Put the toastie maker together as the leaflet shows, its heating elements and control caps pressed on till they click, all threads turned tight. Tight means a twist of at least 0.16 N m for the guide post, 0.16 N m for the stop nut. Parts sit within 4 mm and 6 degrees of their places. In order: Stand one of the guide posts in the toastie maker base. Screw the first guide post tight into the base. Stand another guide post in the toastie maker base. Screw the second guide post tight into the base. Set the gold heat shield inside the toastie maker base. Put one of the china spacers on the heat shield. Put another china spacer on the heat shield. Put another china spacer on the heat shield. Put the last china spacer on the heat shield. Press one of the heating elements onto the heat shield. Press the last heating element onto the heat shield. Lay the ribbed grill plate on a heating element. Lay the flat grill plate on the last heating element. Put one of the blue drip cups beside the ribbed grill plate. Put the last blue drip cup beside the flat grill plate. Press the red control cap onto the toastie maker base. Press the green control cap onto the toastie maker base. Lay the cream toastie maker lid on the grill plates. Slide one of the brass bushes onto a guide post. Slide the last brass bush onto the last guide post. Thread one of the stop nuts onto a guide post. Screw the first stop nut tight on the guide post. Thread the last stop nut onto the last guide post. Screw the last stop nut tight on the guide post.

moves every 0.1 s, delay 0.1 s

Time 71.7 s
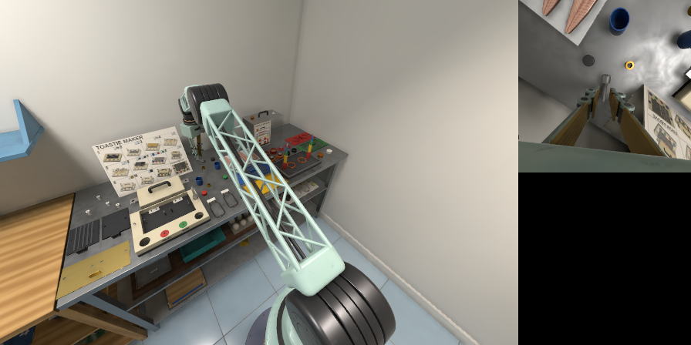C540 R393671501494600503456500410025e455552401

hold
hold
hold
hold
R500504500
R500509499
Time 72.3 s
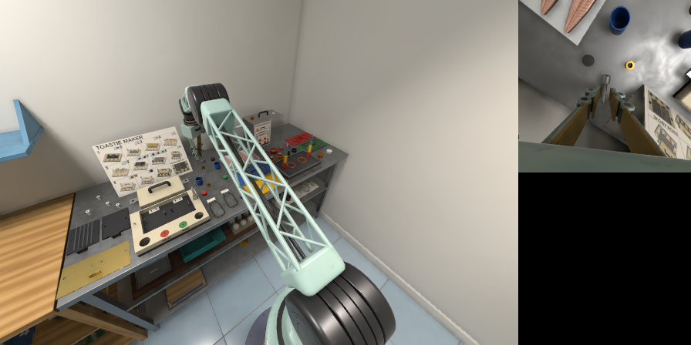C540 R393672501494600503456500410025e455552401

R500516499
R500518500
R500515500
R500508500
R500502500
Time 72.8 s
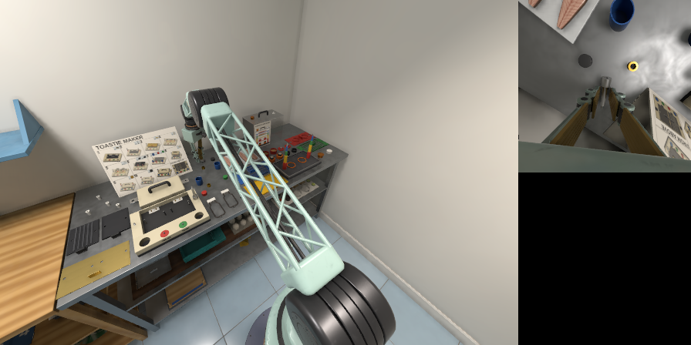C540 R393679500494600503456500410025e454555402

hold
hold
R500500500500499500475
hold
hold
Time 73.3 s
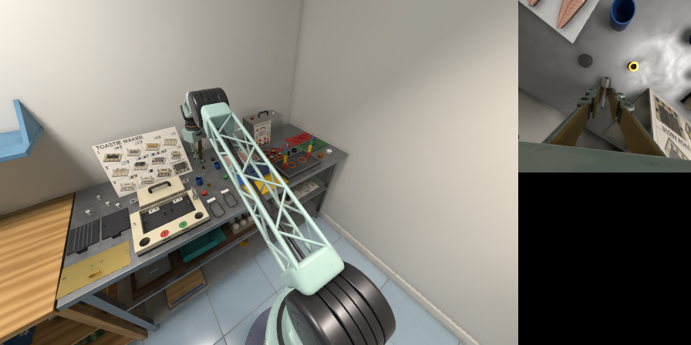C540 R393680501494600503457500410012e454556402

hold
hold
hold
hold
hold
R500496500
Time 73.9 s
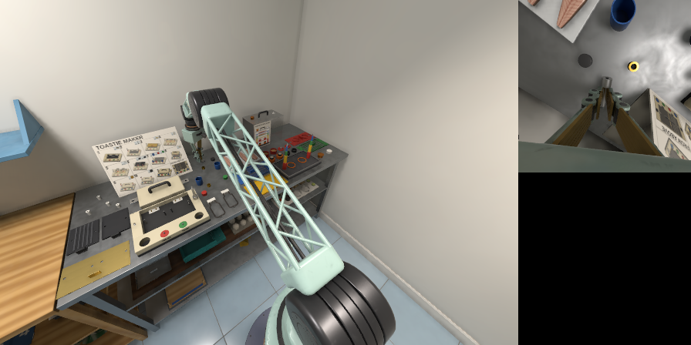C540 R393680501494600503457500410011e454556402

R501490500
R502481497
R505476493
R513480481
R522490469
